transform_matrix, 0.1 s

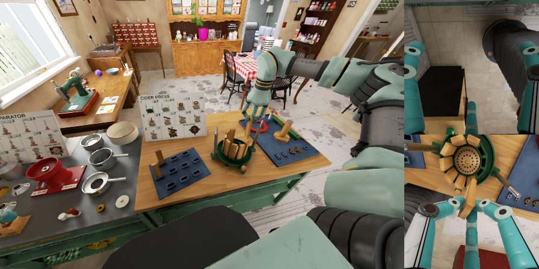R 480 -428 298, 0 1 -100, -32 -95 -1, 7, tips 0 -20 148, 6 4 147, -6 4 147. L 293 378 364, 0 0 -100, 36 -93 0, 142, tips 0 82 147, 71 -41 147, -71 -41 147. Base. Head -22 43. Camera 102 -31 669, 68 -27 -69, -37 -93 0
right matrix: 0.949 -0.315 0.000 0.480 -0.315 -0.949 0.008 -0.428 -0.002 -0.008 -1.000 0.298; gripper: 0.007; thumb: 0.000 -0.020 0.148; index: 0.006 0.004 0.147; middle: -0.006 0.004 0.147
left matrix: 0.935 0.355 -0.002 0.293 0.355 -0.935 0.003 0.378 -0.001 -0.003 -1.000 0.364; gripper: 0.142; thumb: 0.000 0.082 0.147; index: 0.071 -0.041 0.147; middle: -0.071 -0.041 0.147
base: 0.000 0.000 0.000
head: -0.377 0.753

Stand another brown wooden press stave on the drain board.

right matrix: 0.896 -0.444 0.004 0.482 -0.444 -0.896 -0.003 -0.461 0.005 0.001 -1.000 0.292; gripper: 0.000; thumb: 0.000 -0.010 0.144; index: 0.000 -0.004 0.142; middle: -0.001 -0.002 0.143
left matrix: 0.935 0.355 -0.002 0.293 0.355 -0.935 0.002 0.378 -0.001 -0.002 -1.000 0.364
